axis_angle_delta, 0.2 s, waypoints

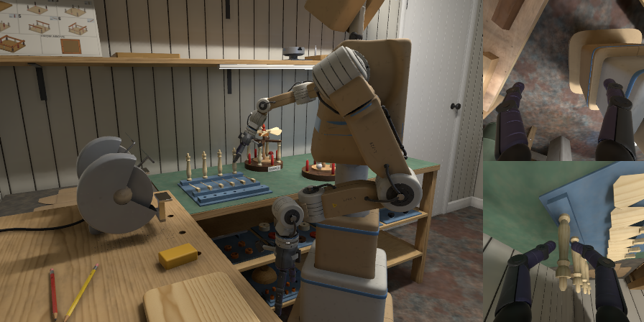R 587 -408 880, 45 22 -86, -43 90 0, 24, tips 0 -21 146, 0 20 147. L 130 290 705, 0 0 -100, 0 -100 0, 126, tips 0 75 146, 0 -74 147. Base. Camera -61 1033 1263, 38 -89 -24, -92 -39 -1

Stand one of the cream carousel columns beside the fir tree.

right position: 0.0 0.0 0.0; gripper: 1.5; thumb: 0.0 0.5 0.0; index: 0.0 -0.6 0.0
left position: 0.0 0.0 0.0
base: 0.0 0.0 0.0
